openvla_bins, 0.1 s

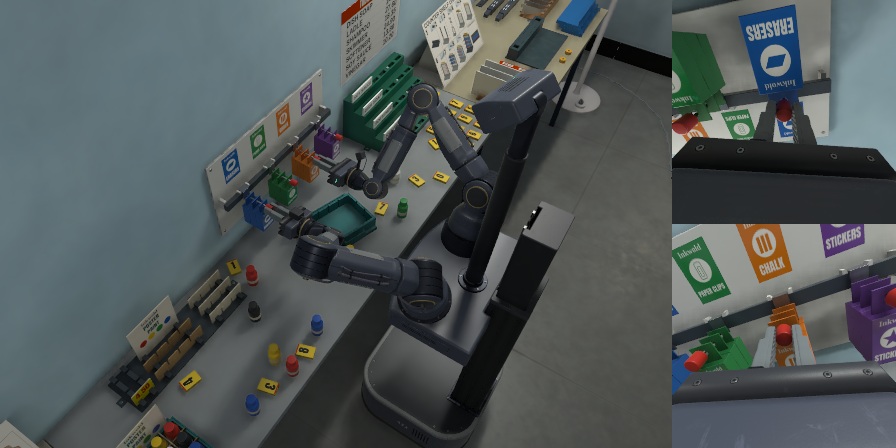R -58 -212 1846, -83 -45 34, 54 -47 70, 19. L -202 -46 1711, -83 -44 34, -54 47 -70, 19. Base. Camera 1533, 0 -63 -77

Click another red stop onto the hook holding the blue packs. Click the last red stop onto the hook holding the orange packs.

126 127 128 128 128 128 0 126 127 128 128 128 128 0 128 128 128
